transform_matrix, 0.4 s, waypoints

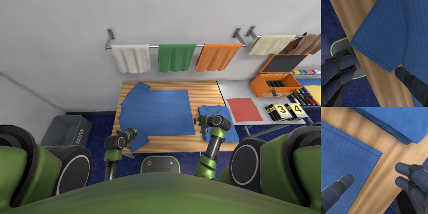R 368 -290 969, 0 0 -100, -82 -57 0, 60, tips 0 -39 145, 12 38 147, -12 38 147. L 272 195 970, 0 0 -100, 91 -42 0, 60, tips 0 39 146, 12 -38 147, -12 -38 146. Base. Head 0 60. Camera 97 0 1742, 50 0 -87, 0 -100 0
right matrix: 0.574 -0.819 -0.001 0.368 -0.819 -0.574 0.005 -0.290 -0.005 -0.002 -1.000 0.969; gripper: 0.060; thumb: 0.000 -0.039 0.145; index: 0.012 0.038 0.147; middle: -0.012 0.038 0.147
left matrix: 0.419 0.908 -0.004 0.272 0.908 -0.419 -0.001 0.195 -0.003 -0.004 -1.000 0.970; gripper: 0.060; thumb: 0.000 0.039 0.146; index: 0.012 -0.038 0.147; middle: -0.012 -0.038 0.146
base: 0.000 0.000 0.000
head: -0.002 1.049

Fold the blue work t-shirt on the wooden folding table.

right matrix: 0.574 -0.819 -0.002 0.367 -0.819 -0.574 0.005 -0.290 -0.005 -0.001 -1.000 0.908
left matrix: 0.415 0.910 -0.004 0.271 0.910 -0.415 -0.001 0.195 -0.002 -0.004 -1.000 0.908; gripper: 0.059; middle: -0.012 -0.038 0.147
